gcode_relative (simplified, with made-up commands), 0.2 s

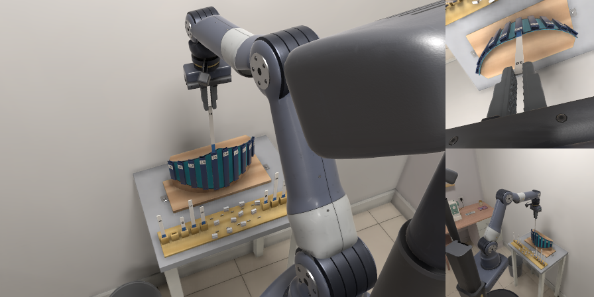R 556 -174 364, 2 -1 -100, 51 86 0, 10. Base. Camera -66 370 976, 53 -50 -68, -71 -70 -4

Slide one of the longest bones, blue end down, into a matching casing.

G91 G1 X-0.5 Y-0.5 Z-21.8 A0.0 B0.0 C0.0 S0.0
